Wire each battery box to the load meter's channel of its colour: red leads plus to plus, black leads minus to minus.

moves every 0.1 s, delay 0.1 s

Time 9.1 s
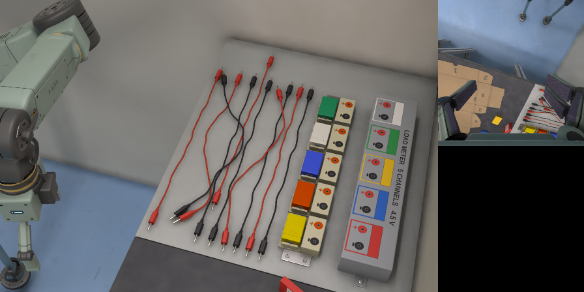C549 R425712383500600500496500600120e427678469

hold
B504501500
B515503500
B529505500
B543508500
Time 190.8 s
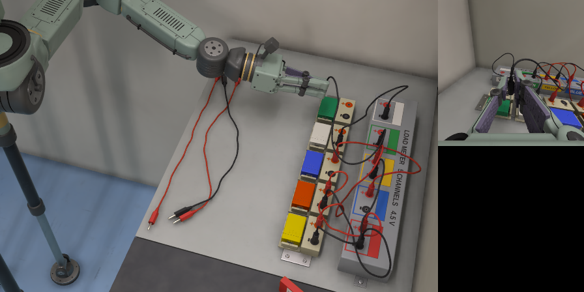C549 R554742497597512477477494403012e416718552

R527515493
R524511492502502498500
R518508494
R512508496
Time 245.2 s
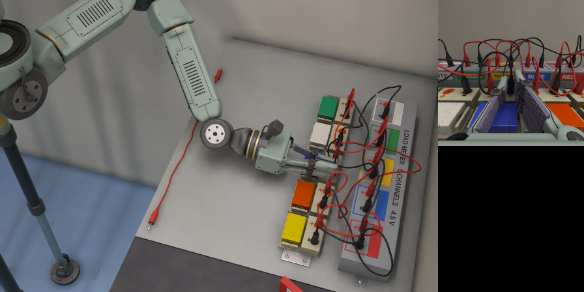C549 R553755452595508471471500404014e454698531

hold
hold
R498501500
R492499502
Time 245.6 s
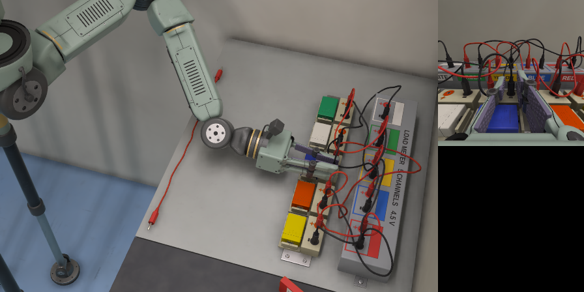C549 R553755452596508471471500404022e454698531

R485497505e492491506
R479490507500502502500
R477481508500505505500
R476470512501509511500e457462521
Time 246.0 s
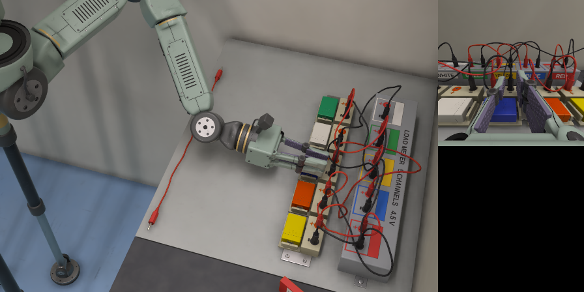C549 R545750454594511468468499405022e448690535

R476465515502513515500e443461525
R471470524505516516500e435462522
R465481534509517515500e433469518
R461490541514518510500
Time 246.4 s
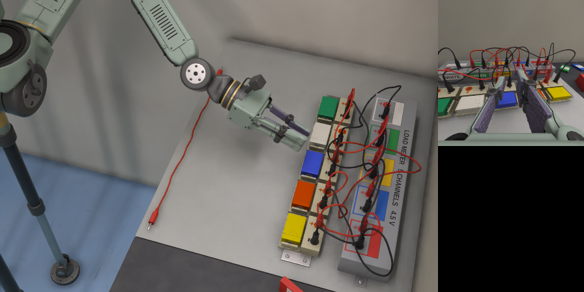C549 R533738464581534452450496413022e422674543

R461495542517519504500
R464498542519520499500
R470499539519520496500
R474500539518521495500
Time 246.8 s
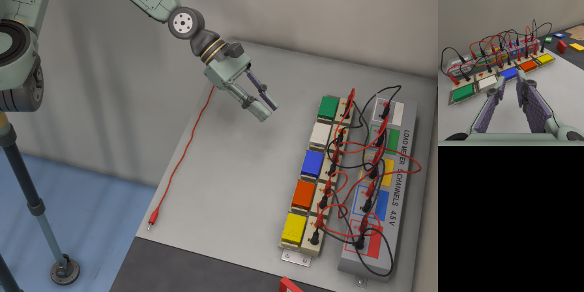C549 R517737481566549443429517432022e398680550

R477501538518522496500
R480501539518522498500
R482502540519522499500
R484504539519521502500
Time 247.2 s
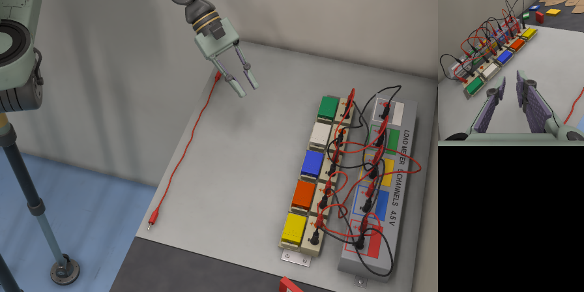C549 R508737497550562440413534464022e390689553

R486506537521520505500
R487509535522517507500
R488512533523515509500
R489515531524513510500
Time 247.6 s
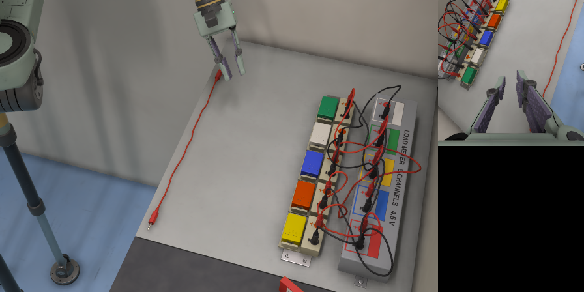C549 R502741512528583452405531497022e395682551

R490517528525512510500e520486494
R490518525525510510500e519497497
R490519523526509509500e519501498
R490518521526508509500e517503499
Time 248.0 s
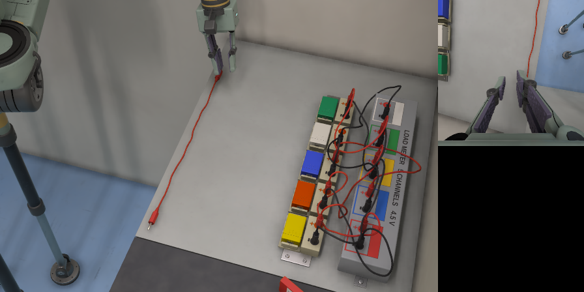C549 R497748523510598482403514520022e403679550

R490517519524507508500e516507500
R492514515516504505500e508510502
R494510511507502502500e500511504
R496504506e498507503
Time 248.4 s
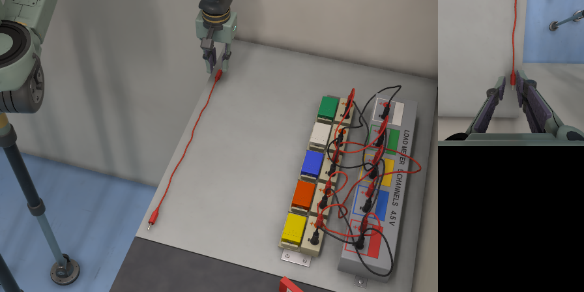C549 R494754529502600505404500528022e406683551

R499501502501500500500
R500501500
hold
R500502500
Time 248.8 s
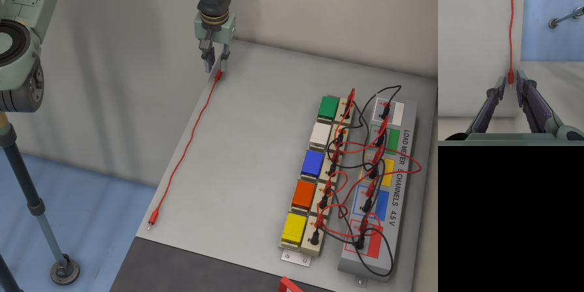C549 R493754530502600506404500529022e406683551

R500510499
R500519499
R500521499
R501516500
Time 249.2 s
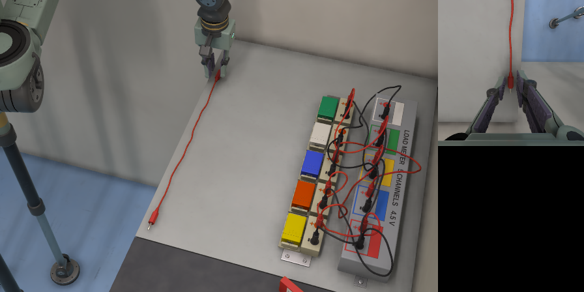C549 R493761529502600506404500528022e406686551

R500512500
R500508500
R500505499
hold
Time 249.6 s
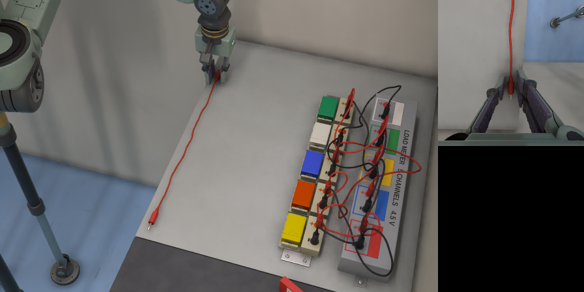C549 R493764530502600506404500529022e407688552

R500503500
hold
R500503500500500500488
hold
hold
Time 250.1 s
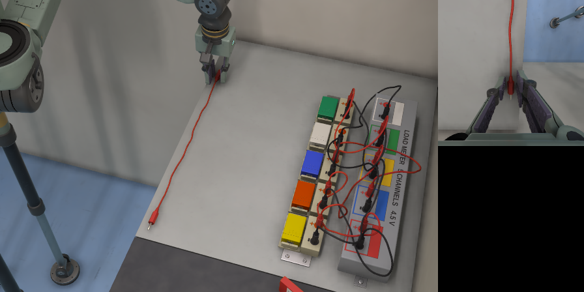C549 R493764530501600506404499529018e407688552

hold
hold
hold
R502502499499499499497
hold
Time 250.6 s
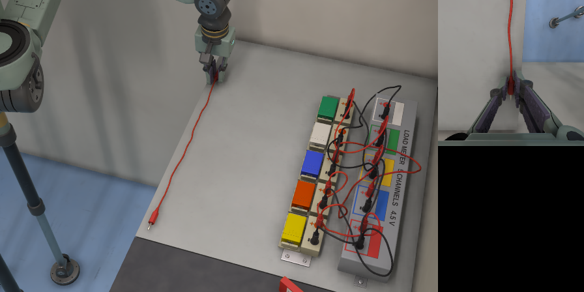C549 R493764530501600506404499529012e407688552

R501502499500500499500
hold
hold
hold
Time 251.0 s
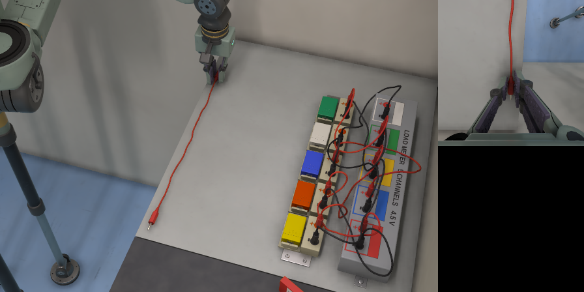C549 R493764530501600506404500528012e407688552

hold
R504495498497500498500
R507486497493501496500
R508478497486502493500
R508473496479502489500
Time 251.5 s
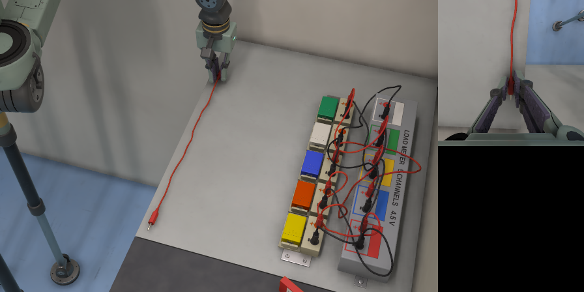C549 R496759528507600495405508530012e404690553

R509472496476502487500
R511471494476501486500
R516471489476499486500
R521472485475497486500
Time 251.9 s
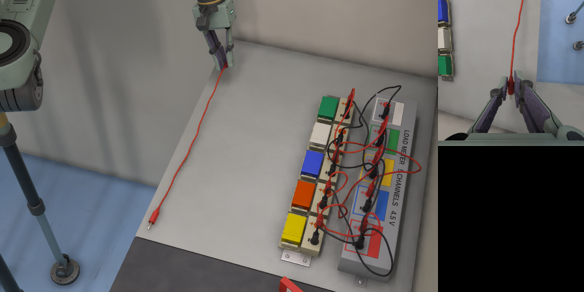C549 R500746525526589462410537522012e395702555

R529475480475494490500
R536479476476490494500
R542482473476487499500
R544484474477485504500
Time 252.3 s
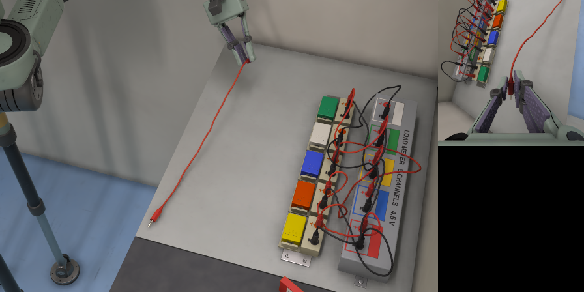C549 R515737516541567438413549495012e401713555

R546485476477484506500
R546487479478484506500
R546490481479483504500e524510494
R545493483479481502500e517511495
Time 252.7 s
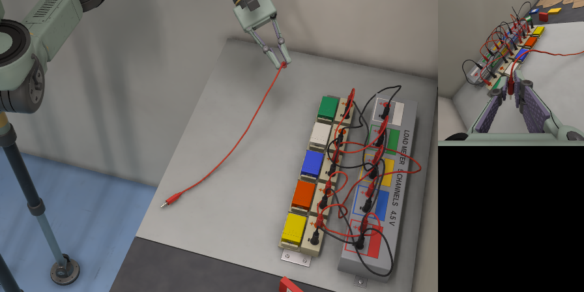C549 R535731507552549430415534461012e414718553

R544498485480480500500e512515495
R543502487481479498500e511520494
R542507488483477496500e507518495
R540510489484476495500e507511496
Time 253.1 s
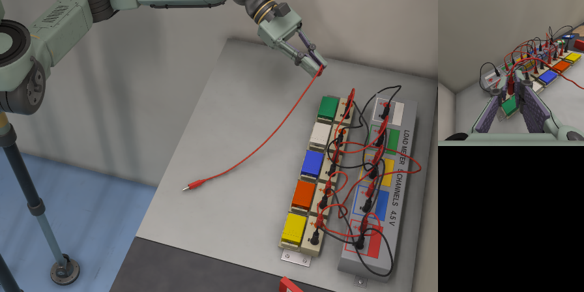C549 R553731502573529438432520430012e420724550

R536511490485477495500
R534511490485477496500
R533511491485477496500
R532511493487479496500
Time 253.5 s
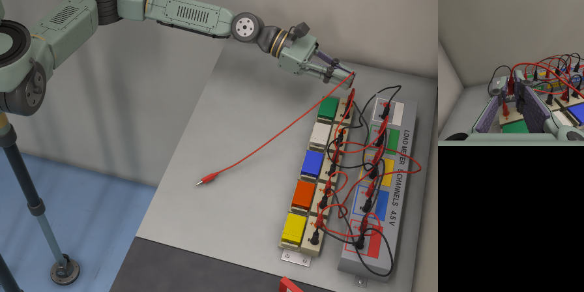C549 R569736498591512461460505409012e427717549

R533510497493486497500
R534509499498494499500
R532507499
R527506499
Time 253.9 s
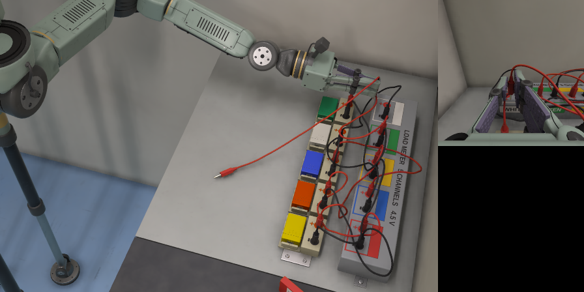C549 R583740497595508471471500404012e441713542

R519506499
R512507500
R506505500
hold
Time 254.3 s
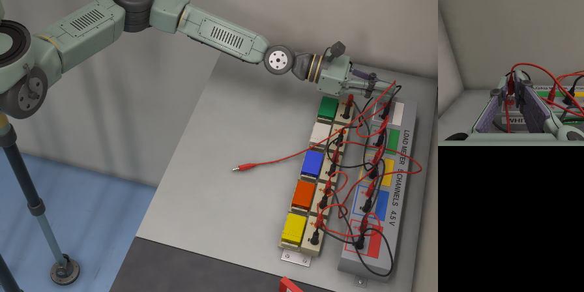C549 R589742497596508471471500404012e445719539

hold
hold
hold
R496489500
R493479501
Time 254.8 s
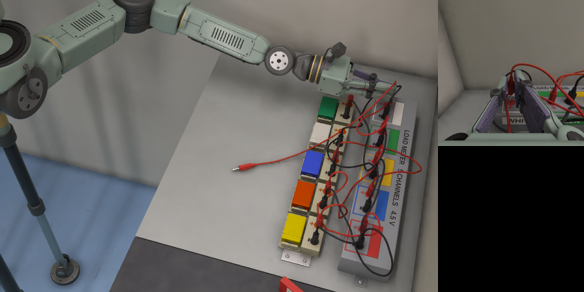C549 R588741497596508471471500404012e445717539

R495474502
R499477501
R501484500
hold
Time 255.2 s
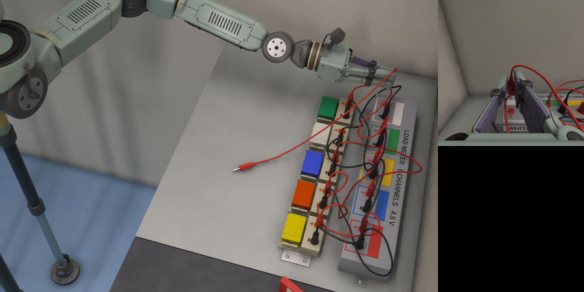C549 R587731497596508472471500404012e444707540

hold
hold
hold
hold
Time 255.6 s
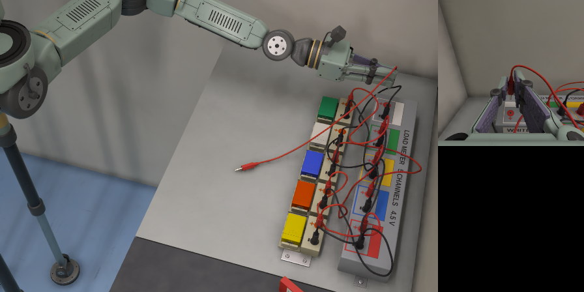C549 R587731497596508472471500404012e444707540

R501511500
R503521499
R504524498
R503520499
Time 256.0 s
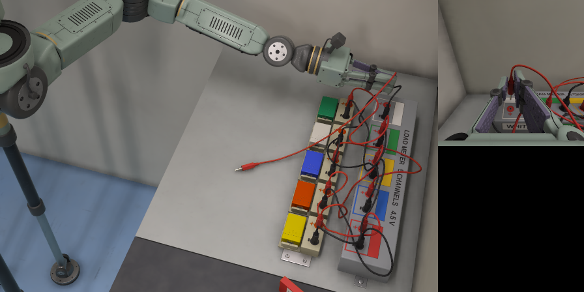C549 R588738497596508471471500404012e445714539

R501514500
R501507500
hold
R500500500
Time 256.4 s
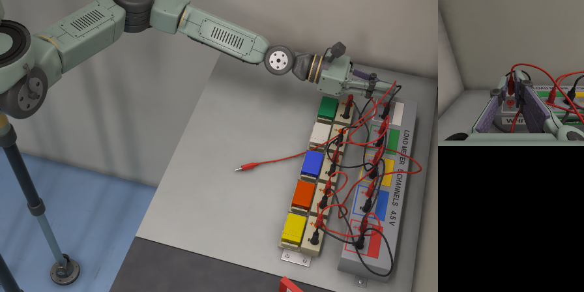C549 R588742496596508471471500404012e445719539

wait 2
R500503501
R500506501
R500507501
R500506500
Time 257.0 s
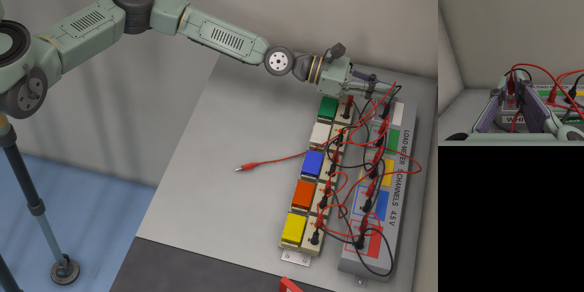C549 R588743497596508472471500404012e445721539

R500505500
R500506500
hold
R500502500
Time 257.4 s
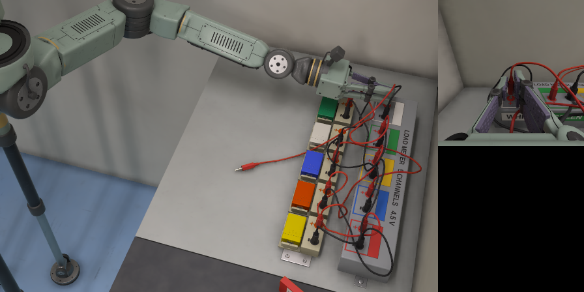C549 R588745497596508472471500404012e444723538

hold
hold
R500507501500500500494
R500513501500500500494
R500515501500500500494
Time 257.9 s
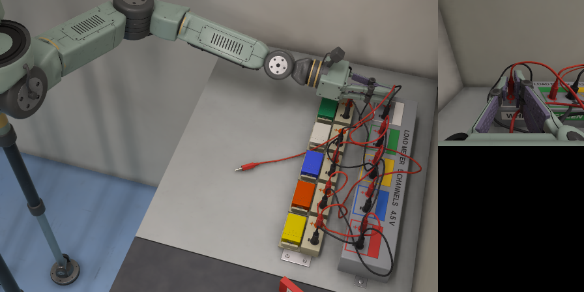C549 R588747497596507471471500404012e444727538

R500515500
R501519500
R501521500
R501522500
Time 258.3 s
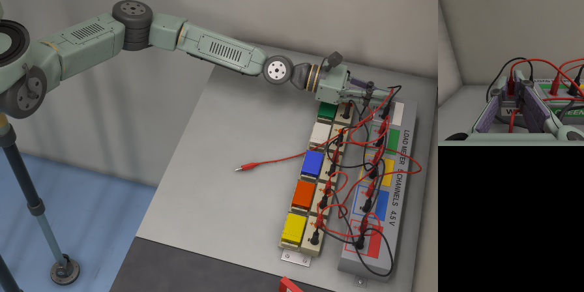C549 R588748497596504472472500404012e443734536

hold
hold
R501514500
R501506500
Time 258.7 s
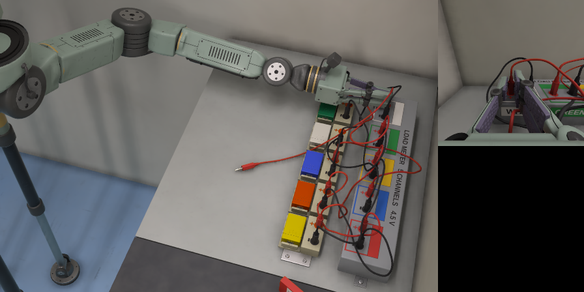C549 R588748497596503472472500404012e443735536

R501502500
R501499500
R501498500
hold
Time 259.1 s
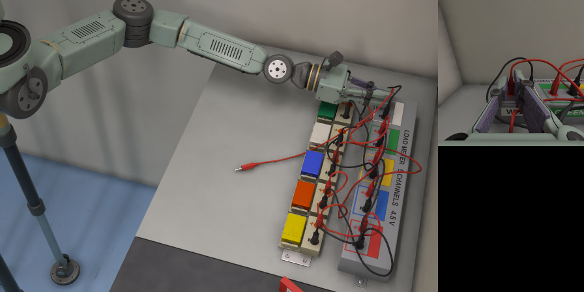C549 R588748497596507471471500404012e444728538

hold
R500498501501500500510
hold
hold
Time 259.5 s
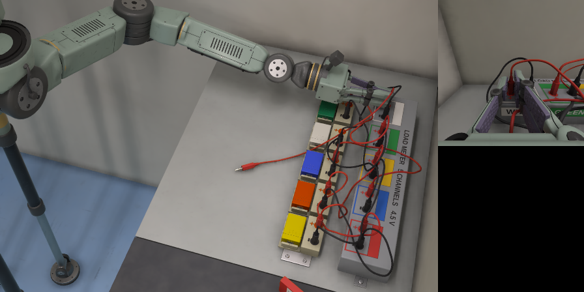C549 R588747497596507471471500404016e444727538

hold
R496501501
R489499503
R482493505498499500500
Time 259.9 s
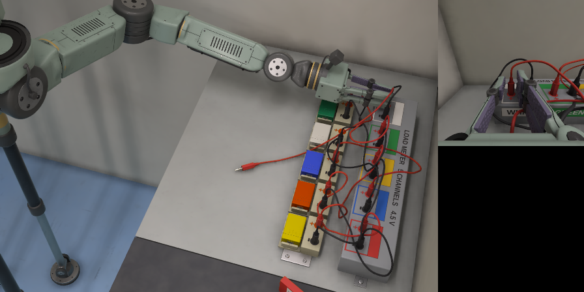C549 R587747497596508471471500404022e442725539

R478485506495496500500
R480477506490492500500
R485472505484486500500
R487472502481482500500
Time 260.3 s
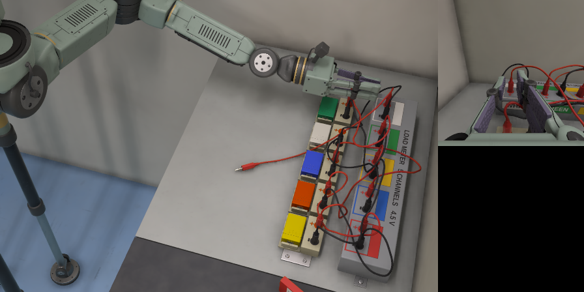C549 R579740500598504479480490403022e438709544

R483474498481480500500
R477482493483479502500
R471491487485477505500e511473489
R466500482489477509500
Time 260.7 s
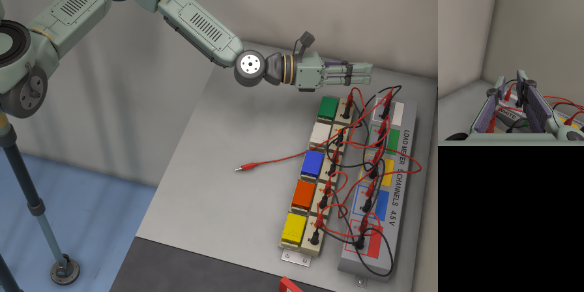C549 R570731498600504508509464407022e440695541

R461505477493479515500
R459507475497484521500
R460507474500492526500e507474486
R463507474501498528500e501484494
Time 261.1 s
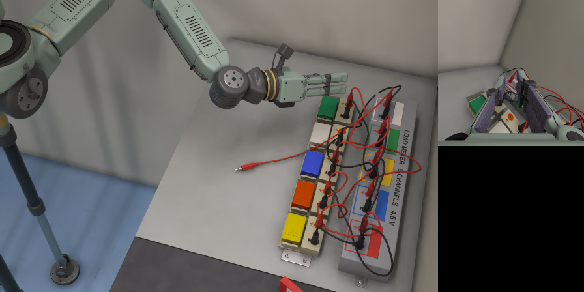C549 R554733489590529533542463417022e445684535

R465507475500502528500e500495498
R468508476499505528500e500499499
R471509477498507527500e501496497
R473510478497507528500
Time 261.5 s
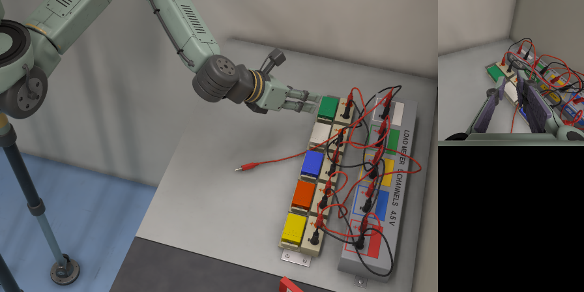C549 R539736480572562530550483415022e444681534

R474511478495507528500
R477513480494507527500
R479515481493508527500
R481517482492507526500
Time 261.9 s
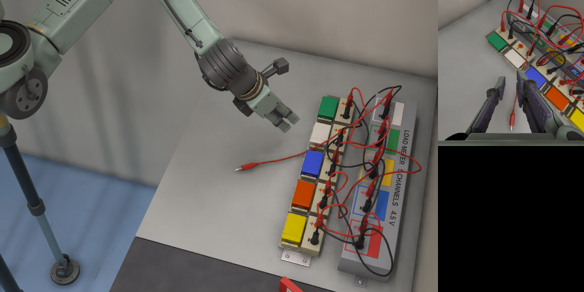C549 R528742471545587519545496411022e448682532

R481518483491507527500e515517494
R482518486491506526500e515517493
R483519488490505525500e516520492
R486517490492504519500
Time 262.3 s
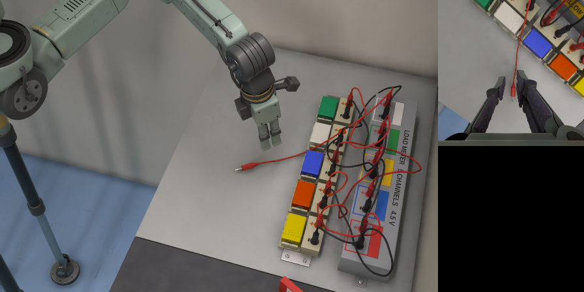C549 R519749465509600504537500407022e454690529

R490512493496502510500
R493507495
hold
R499501500500500500500
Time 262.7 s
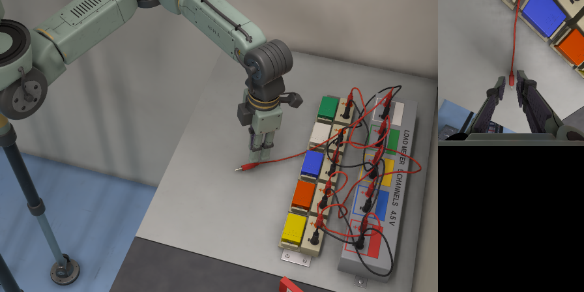C549 R515754462495600498534500406022e456693528

hold
hold
R500510498
R499519497
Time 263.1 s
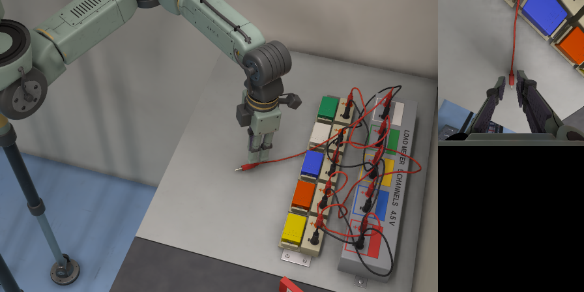C549 R515754462495600498534500406022e456694529

R499521498
R499517500500499500500e500506501
R500512501
R500508500
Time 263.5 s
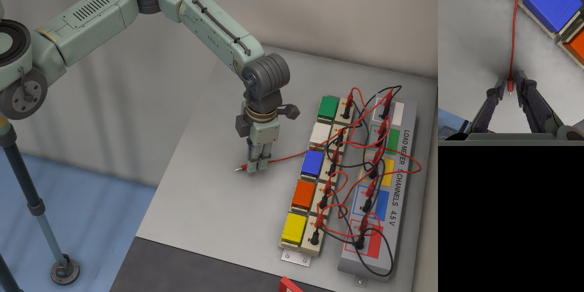C549 R515763461495600498535500406022e457697529

R500504500
hold
hold
R500502500500500501488
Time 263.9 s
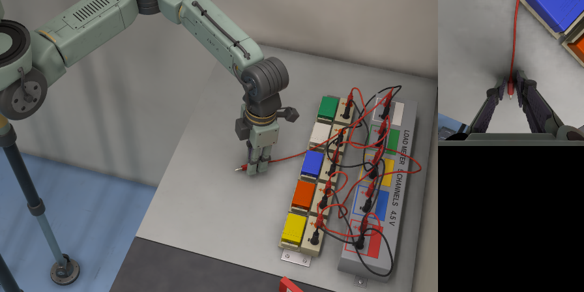C549 R515764461496600498535500406022e457698529

hold
hold
hold
hold
